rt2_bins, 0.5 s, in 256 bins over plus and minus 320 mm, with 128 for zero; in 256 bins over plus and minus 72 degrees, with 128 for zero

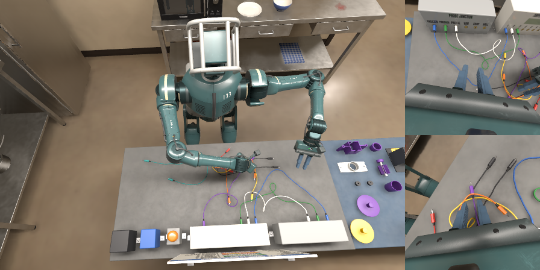R 333 184 67, -36 38 -85, 73 68 0, 22. L 413 410 182, 63 -20 -75, -29 -96 1, 22. Base. Camera 702 -68 1159, -45 1 -89, 6 100 -2

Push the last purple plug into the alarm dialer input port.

0 117 142 119 127 128 125 223 128 128 128 128 128 128 205 128 128 128
